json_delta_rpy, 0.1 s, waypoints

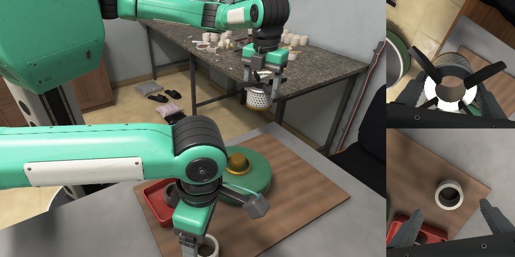R 736 -193 89, 0 0 -100, 21 -98 0, 90. L 678 233 172, 1 1 -100, 99 -14 1, 74. Base. Camera 874 -399 518, -46 66 -60, 84 54 -4

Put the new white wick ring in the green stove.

{"right": {"position": {"x": 0.0, "y": 0.0, "z": -20.0}, "rotation": {"roll": 0.0, "pitch": -0.2, "yaw": 0.2}, "grip": 0.73}, "left": {"position": {"x": 0.0, "y": 0.1, "z": 0.0}, "rotation": {"roll": 0.0, "pitch": 0.0, "yaw": -0.2}, "grip": 0.55}, "base": {"forward": 0.5, "left": 0.5, "turn_left": 0.0}}
